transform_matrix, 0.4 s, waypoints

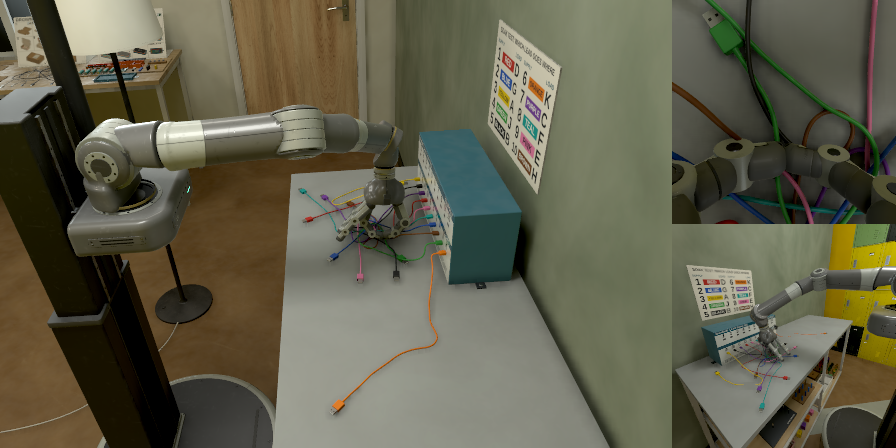R 645 213 18, -5 -26 -97, -100 8 3, 0, tips 0 -10 159, 30 122 159, 0 8 162, -30 121 160. Base. Camera 510 -1015 893, 0 83 -55, 100 -4 -5
matrix: -0.075 -0.996 -0.046 0.645 -0.963 0.084 -0.257 0.213 0.260 0.025 -0.965 0.018; gripper: 0.000; thumb: 0.000 -0.010 0.159; index: 0.030 0.122 0.159; middle: 0.000 0.008 0.162; ring: -0.030 0.121 0.160
base: 0.000 0.000 0.000

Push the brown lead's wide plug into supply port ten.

matrix: -0.075 -0.996 -0.047 0.644 -0.963 0.084 -0.257 0.213 0.260 0.026 -0.965 0.029; thumb: 0.000 0.006 0.148; index: 0.030 0.109 0.169; middle: 0.000 -0.018 0.143; ring: -0.030 0.109 0.169
